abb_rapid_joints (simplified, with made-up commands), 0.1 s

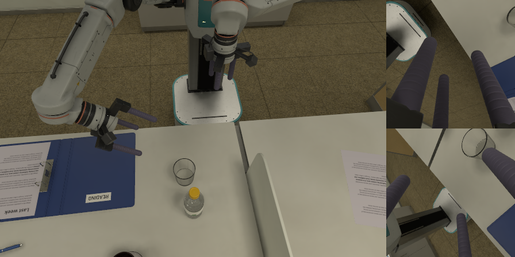R joints 125 16 -18 52 89 -117 114, 731 -332 255, 2 76 -66, 96 -19 -19, 110. L joints 124 9 77 77 -20 -111 -11, 577 -75 308, 0 0 -100, 93 -37 0, 56. Torso joints 618. Camera 1116 -218 880, -53 6 -85, 9 100 1
T_ROB_R: MoveAbsJ [125.4,16.2,-18.1,51.8,89.1,-116.9,114.3], v10, fine, tool0;
T_ROB_R: g_MoveTo 110.0;
T_ROB_L: MoveAbsJ [124.2,8.8,76.7,77.2,-19.6,-111.2,-10.6], v10, fine, tool0;
T_ROB_L: g_MoveTo 56.4;
Set_torso [618.4];

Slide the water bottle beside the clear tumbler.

T_ROB_R: MoveAbsJ [125.3,16.1,-18.2,54.4,90.5,-111.0,116.8], v150, fine, tool0;
T_ROB_L: MoveAbsJ [122.4,7.3,78.5,75.3,-20.6,-112.7,-17.7], v80, fine, tool0;
